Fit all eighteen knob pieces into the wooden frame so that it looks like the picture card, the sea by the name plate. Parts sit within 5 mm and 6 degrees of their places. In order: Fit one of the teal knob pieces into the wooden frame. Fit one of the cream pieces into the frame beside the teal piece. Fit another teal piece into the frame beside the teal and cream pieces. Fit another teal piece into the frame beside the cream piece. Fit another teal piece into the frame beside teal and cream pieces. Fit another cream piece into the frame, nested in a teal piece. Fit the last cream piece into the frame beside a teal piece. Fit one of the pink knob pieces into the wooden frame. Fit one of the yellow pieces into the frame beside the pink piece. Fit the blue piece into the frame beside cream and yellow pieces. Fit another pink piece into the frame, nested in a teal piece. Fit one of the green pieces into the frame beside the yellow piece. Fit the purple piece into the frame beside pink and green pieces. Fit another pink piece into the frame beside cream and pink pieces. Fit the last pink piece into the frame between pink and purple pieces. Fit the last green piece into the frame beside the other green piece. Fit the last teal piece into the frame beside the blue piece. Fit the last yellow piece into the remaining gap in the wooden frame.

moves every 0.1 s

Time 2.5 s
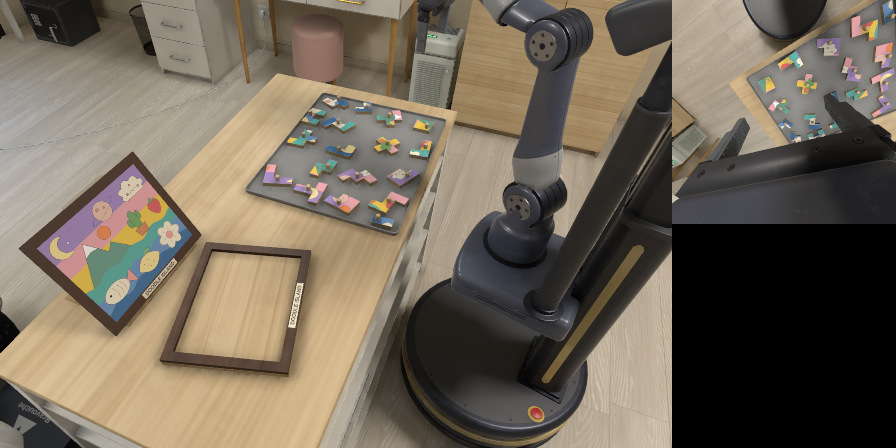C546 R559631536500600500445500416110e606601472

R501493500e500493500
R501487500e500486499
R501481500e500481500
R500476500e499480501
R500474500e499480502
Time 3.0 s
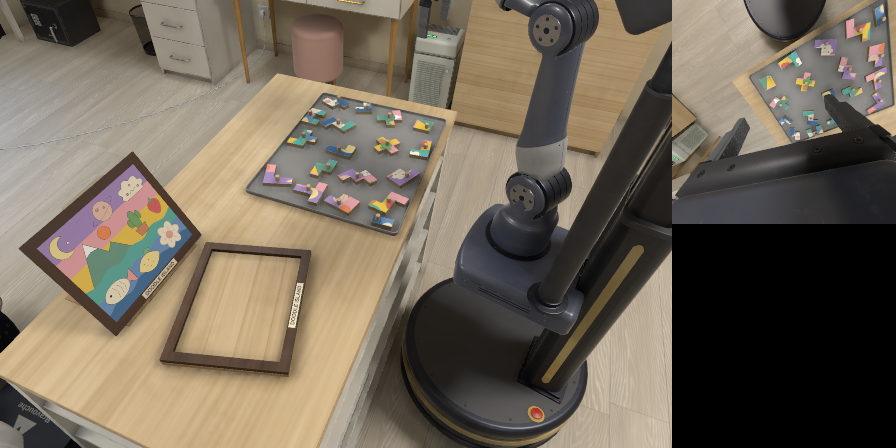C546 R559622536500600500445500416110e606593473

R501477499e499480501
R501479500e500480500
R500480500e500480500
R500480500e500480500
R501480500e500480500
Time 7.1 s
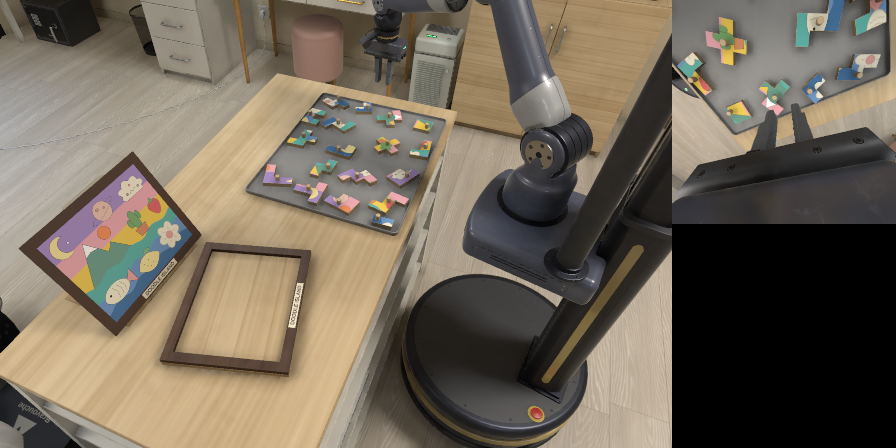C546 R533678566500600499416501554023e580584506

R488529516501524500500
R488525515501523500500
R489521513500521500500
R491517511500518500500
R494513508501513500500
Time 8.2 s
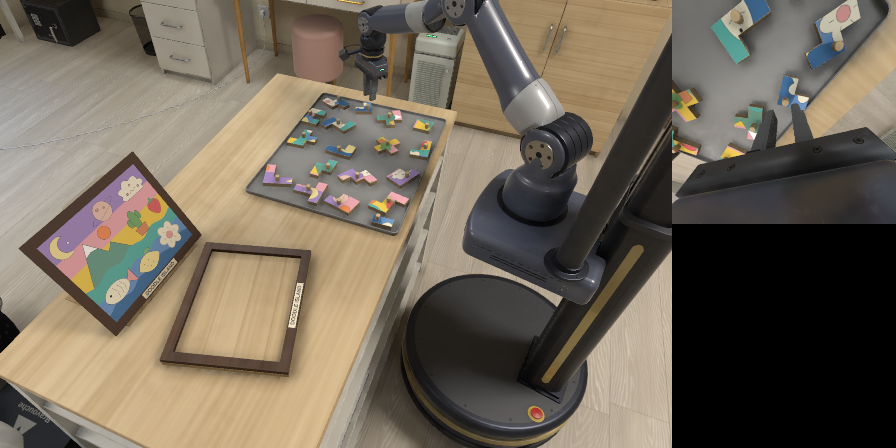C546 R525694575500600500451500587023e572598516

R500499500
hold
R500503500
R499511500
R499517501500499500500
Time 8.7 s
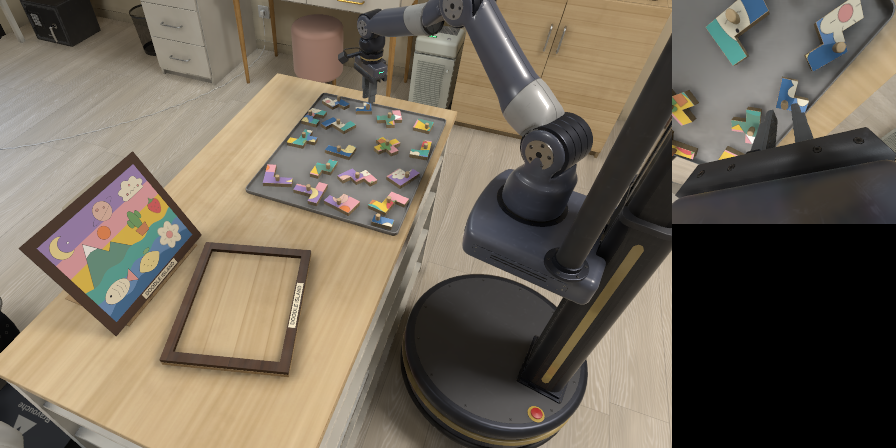C546 R524698575500600500450500587023e572600516

R500520500
R501518500
R501510499
R501504499
hold
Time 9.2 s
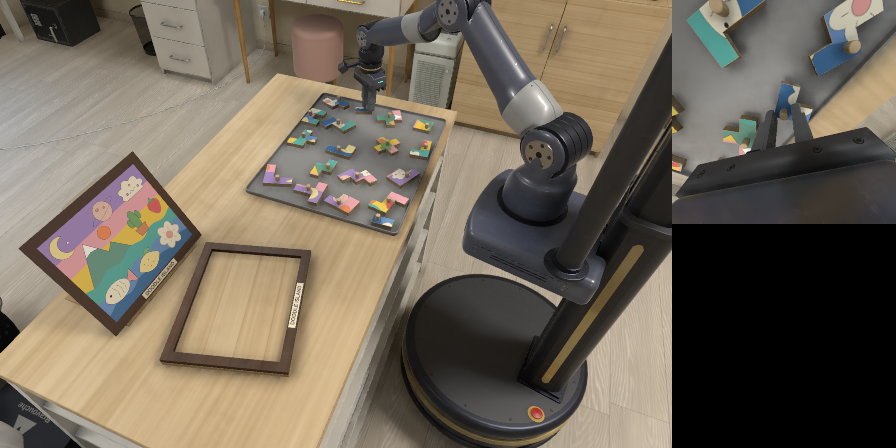C546 R524704575500600500450500587023e570603518

hold
R500499500500500500477
hold
hold
hold
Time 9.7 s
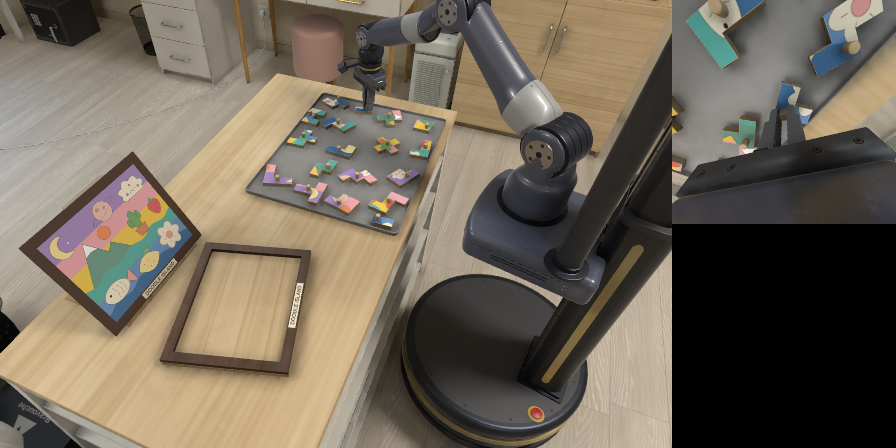C546 R524704575500600500450500587011e570603518

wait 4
R502498499
hold
hold
hold
R501495500
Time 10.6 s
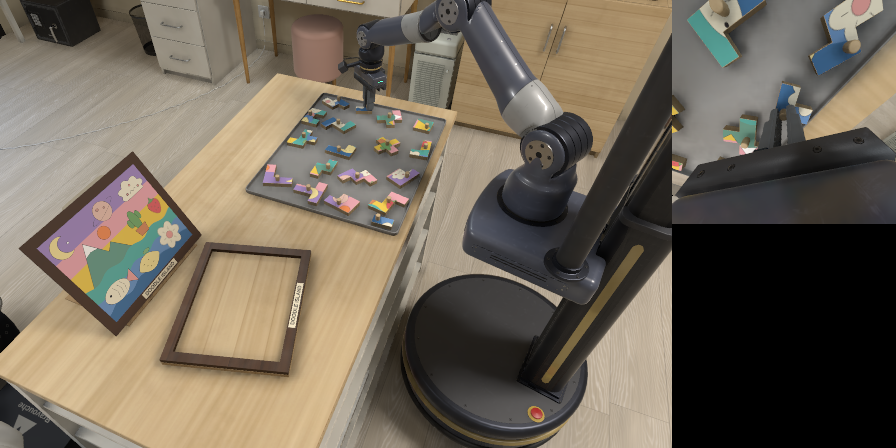C546 R524704575500600500450500587010e570603518

R501488499
R500479498
R499474495500499500500
R496473487500496500500
R493478475500493500500
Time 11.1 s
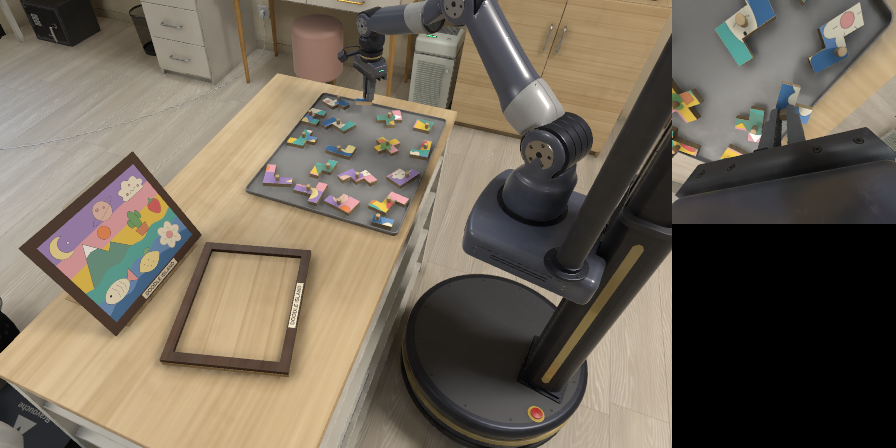C546 R524693573500600500448500585010e572597514

R488485463500490500500
R484492452500487500500
R481498445500485500500
R481499441500485500500
R481499440499484500500
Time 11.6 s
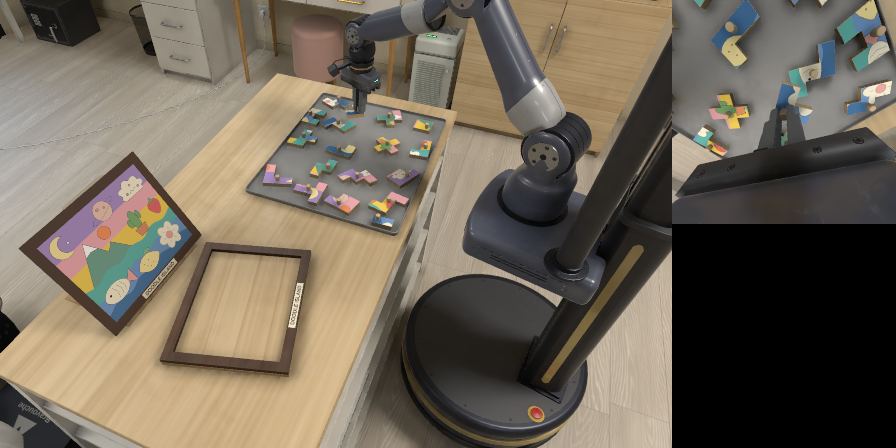C546 R515690546500600501428500570010e570586499

R481499441499484500500
R480499440500484500500
R481499442500484500500
R481499441499484500500
R481499442499484500500
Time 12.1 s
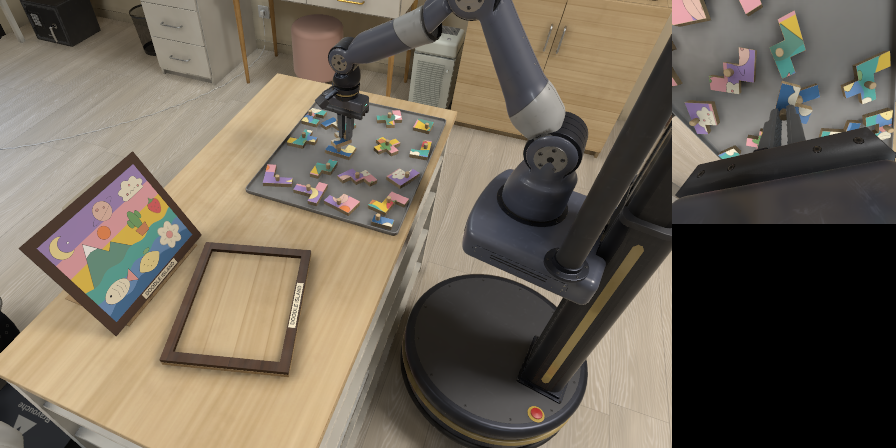C546 R505689513500600501410500544010e566581483

R481499441499484500500
R481499441499484501500
R480499440499484501500
R480499441499484500500
R481499443500484500500
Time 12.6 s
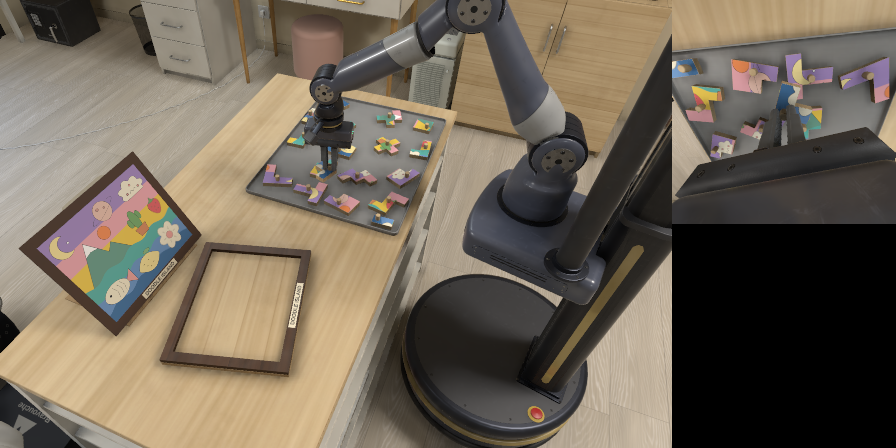C546 R494689480500600500401500515010e561581468

R481500441500484500500
R480500441499484500500
R480499442499484501500
R481499441499484501500
R481500441499484500500
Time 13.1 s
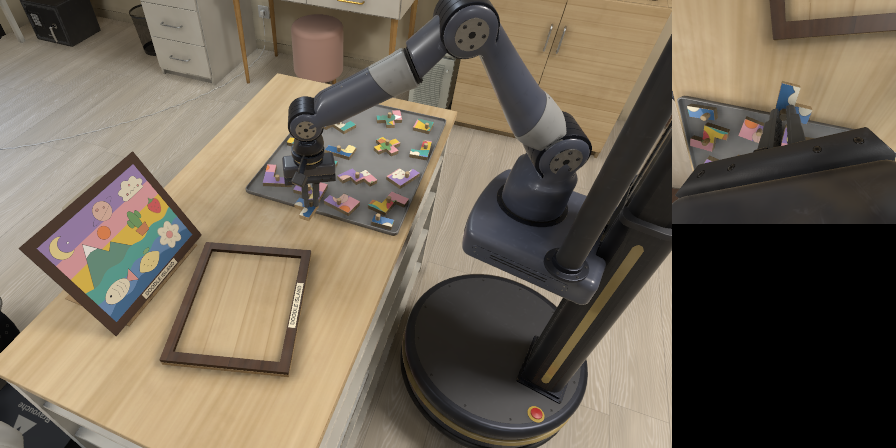C546 R484689447500600500401500484010e555585453

R482504445499484500500
R483506449499486500500
R487508459500489500500
R491509471500492501500
R495507484499495501500
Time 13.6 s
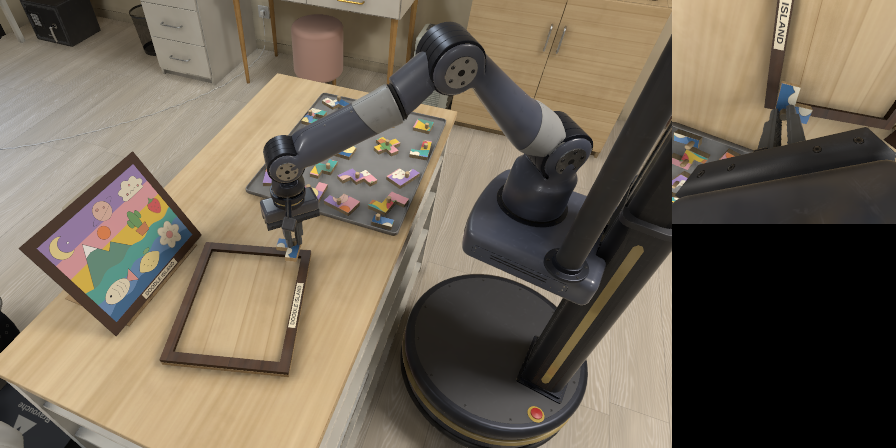C546 R476693422501600500408501461010e548595440

R498504494
hold
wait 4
R501499501
hold
R501499501
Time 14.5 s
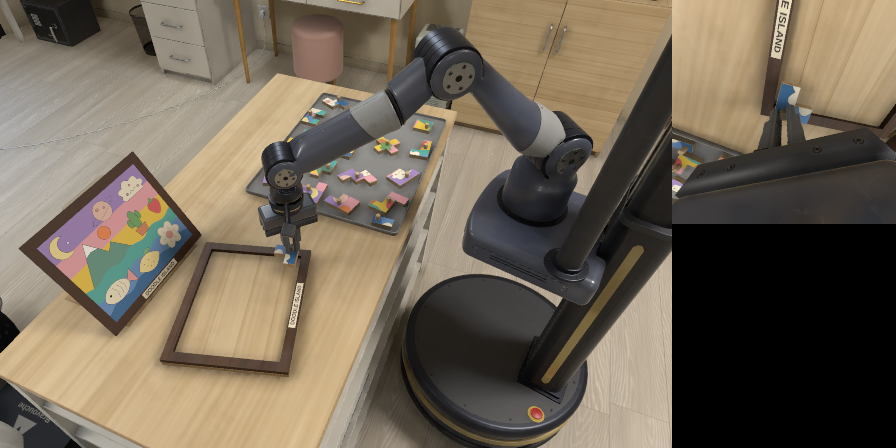C546 R475695420500600500408500460010e547596440

hold
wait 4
R501500500500499500500
R502502499500498500500
R503504498500497500500
R502504499
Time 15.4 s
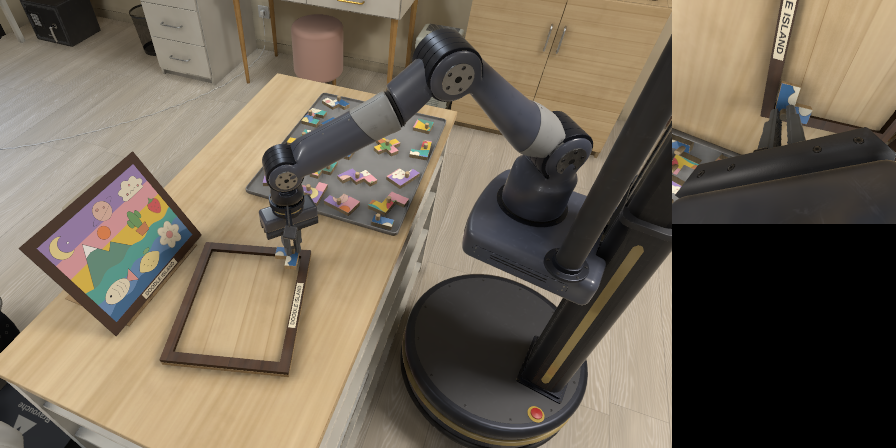C546 R476696420501600500410500457010e547596440

R501504500
R501504500
R501504500
R501504500
R501503501
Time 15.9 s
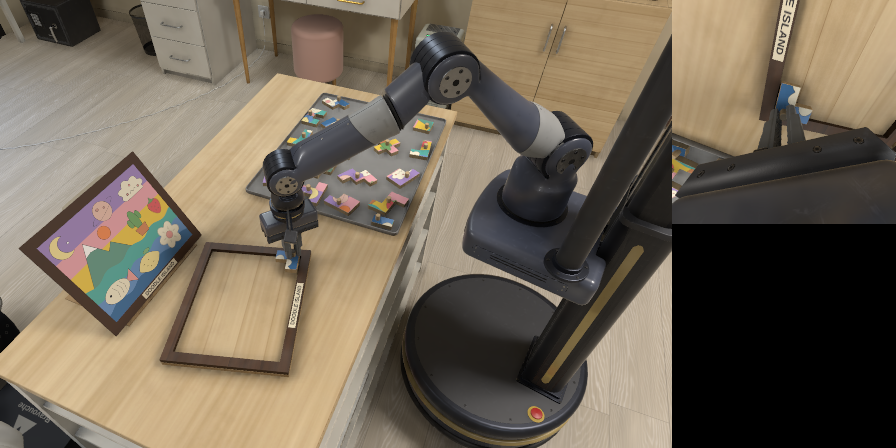C546 R476699420501600500410500457010e546598439

R501502501
R501502500
R501503500
R502503501
R502503501
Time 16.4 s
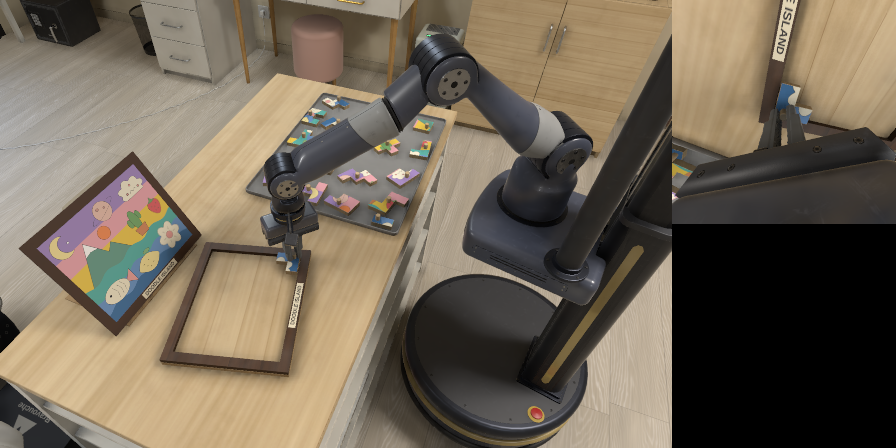C546 R476701420501600500410500457010e546598439

R502503501
R502503501
R501502501
hold
hold
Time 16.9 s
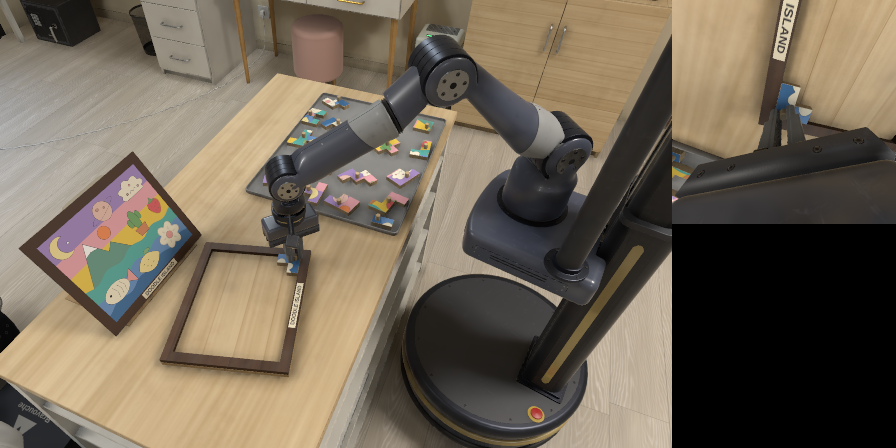C546 R476702420501600500410500457010e545599439

R501499500500500500512
hold
hold
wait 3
R501495500
R501490501
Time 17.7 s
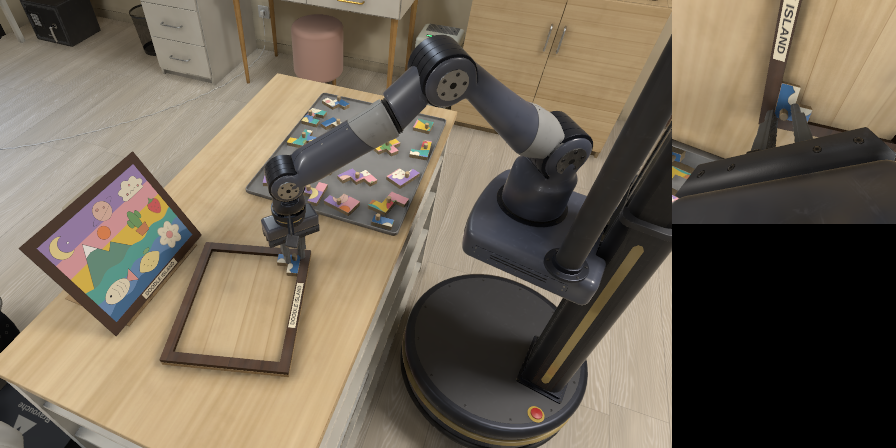C546 R476702420501600500410501457022e545599439

R501482502
R502476505
R504475514
R506480526500501500500
R508487541501502501500
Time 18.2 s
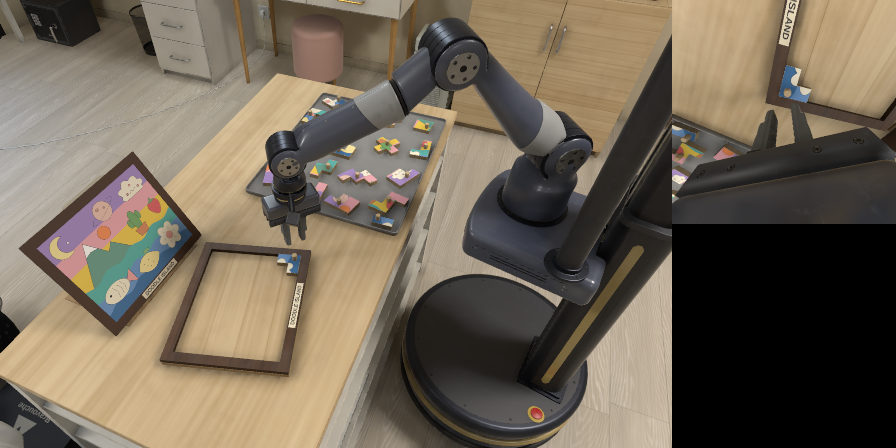C546 R477691426500600500410500457022e550592443

R510493552501502501500
R512497560501502500500
R512499563502502500500
R512499565502503501500
R512499564502503501500
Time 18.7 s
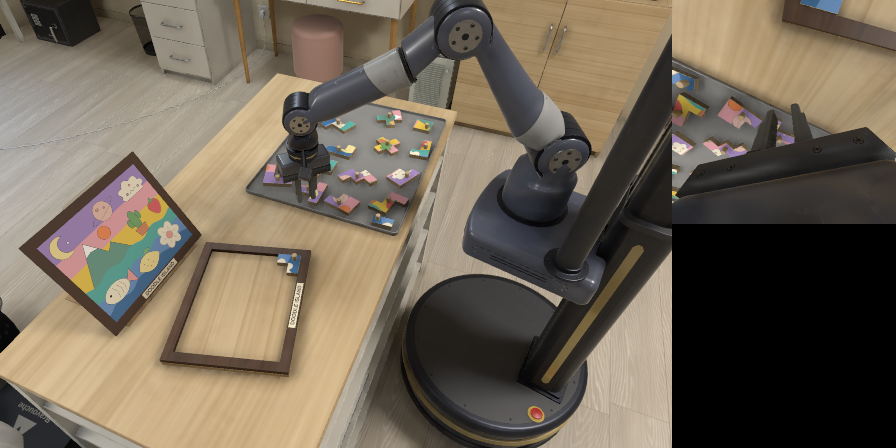C546 R482689459499600502408500461022e554586458

R513499565502502500500
R512499564502502501500
R512500563502502501500
R513500564502503500500
R513499566502503500500
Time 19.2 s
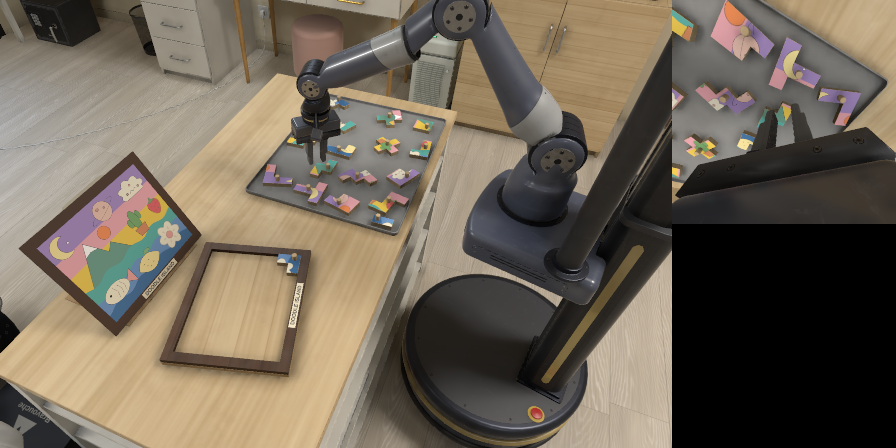C546 R487689494498600505406500466022e557585474

R512499565502502501500
R512499563502502501500
R513499565502503501500
R513499565502503500500
R512499565503502500500
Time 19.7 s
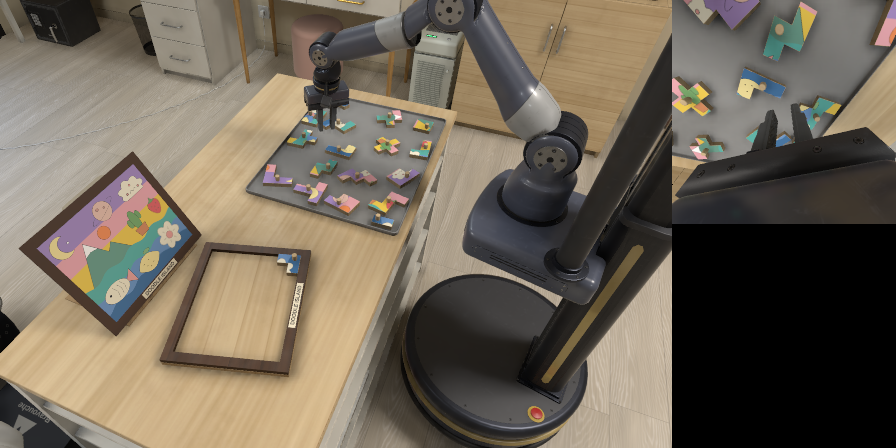C546 R493689530498600508405500470022e559590490

R512500565502502501500
R512500564502502501500
R512500564502503501500
R512501564502503501500
R512505561502502500500
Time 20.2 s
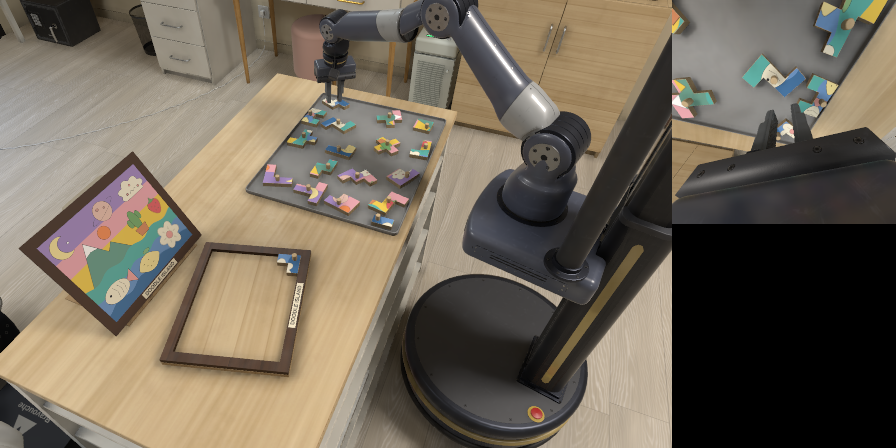C546 R498690566497599511403500475022e560602508

R511509555502502500500
R509513544502502501500
R506514532502501501500
R503510517
R502506507
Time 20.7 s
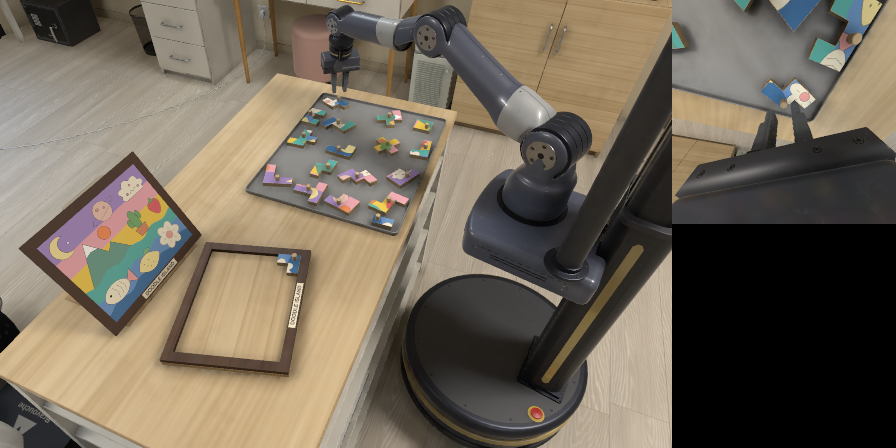C546 R501696587497599513403500477022e560619520

R501502502
hold
hold
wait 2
R500499498
hold
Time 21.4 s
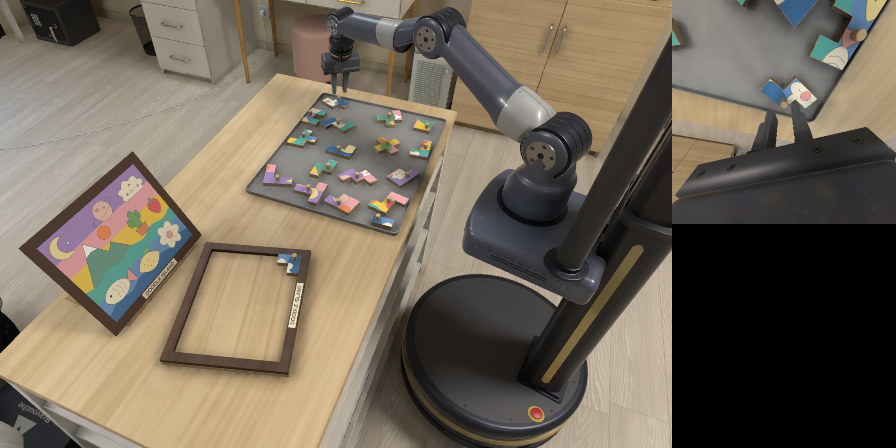C546 R501697588497599513403500477022e560619520

hold
R501499499
hold
hold
R500505500
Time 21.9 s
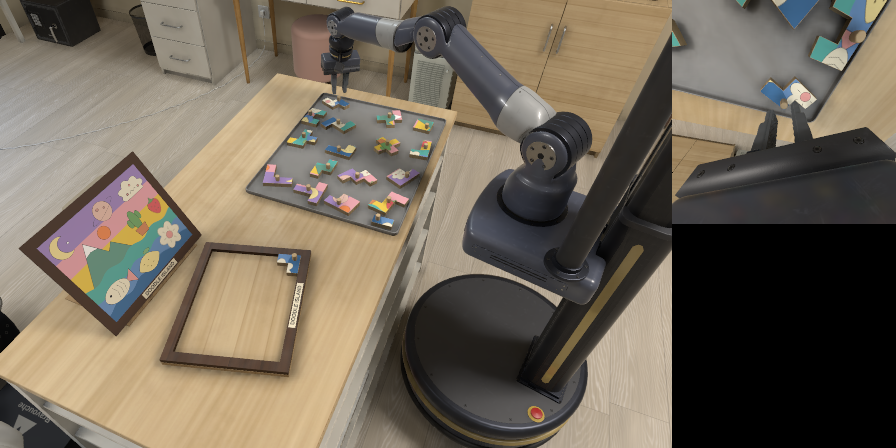C546 R501697588497599513403500477022e560619520

R500510500
R500513500
R500513499
R501510499
R501504500
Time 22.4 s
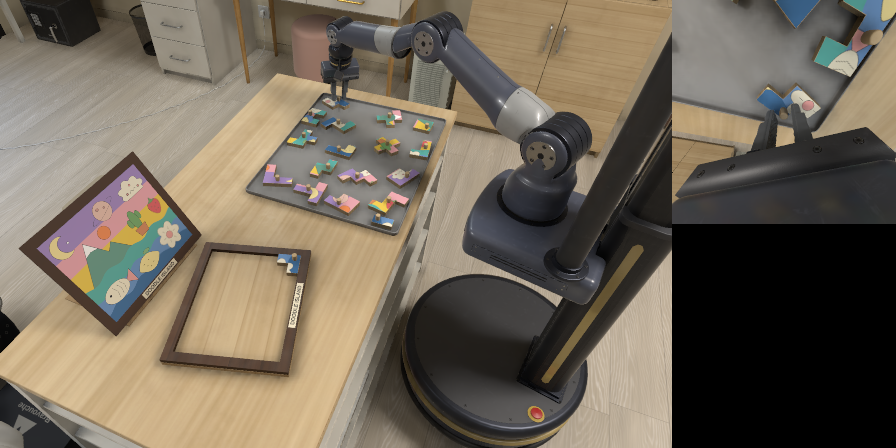C546 R501703588497599513403500477022e559622521

R501501500
hold
R501499499500500500477
hold
hold
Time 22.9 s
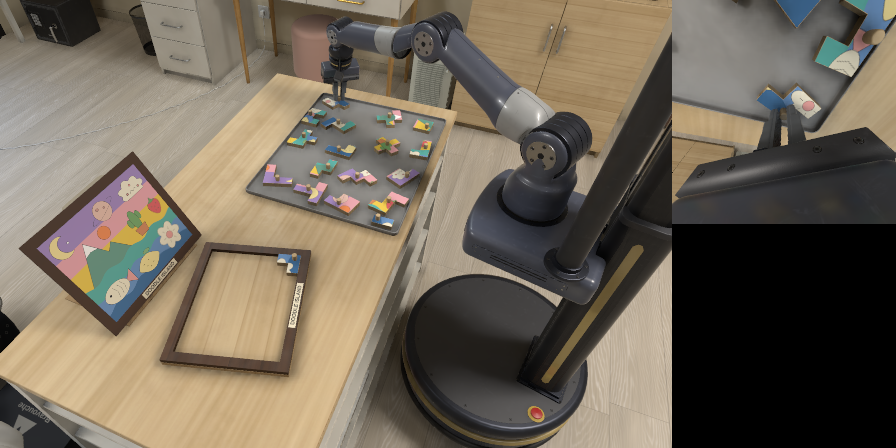C546 R501704588497599513403500477011e559622521

hold
hold
hold
R500495500
R500489499
R500480498500501500500
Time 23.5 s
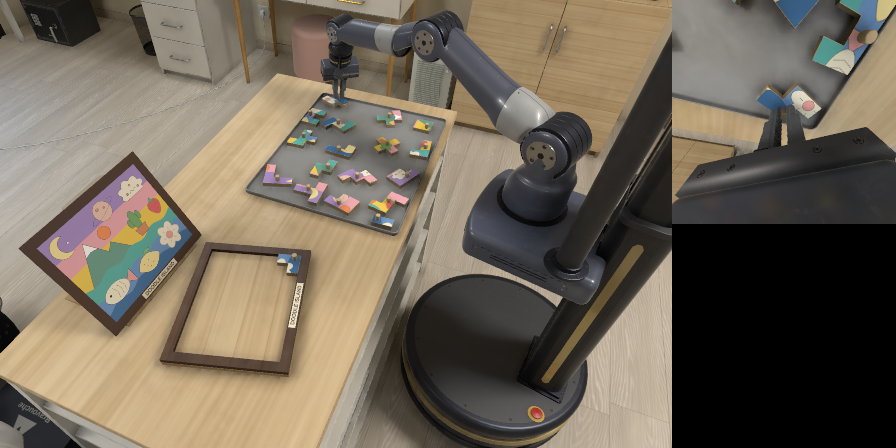C546 R501700587497599513403500477010e559621521

R500474495
R499473485500502500500
R497476474500503500500
R493485459500505500500
R491494448499507500500
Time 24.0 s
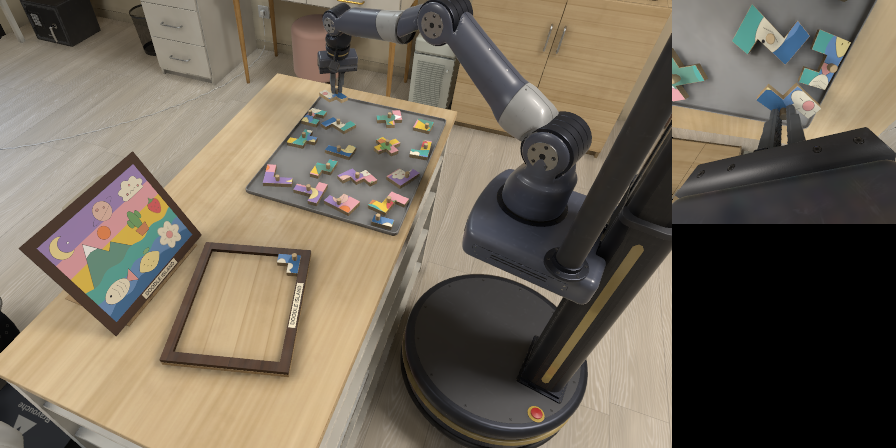C546 R499690573497599514401500484010e560608513

R491497440500508499500
R491498437500508499500
R490499435500508500500
R490499437499509500500
R490499436499509500500
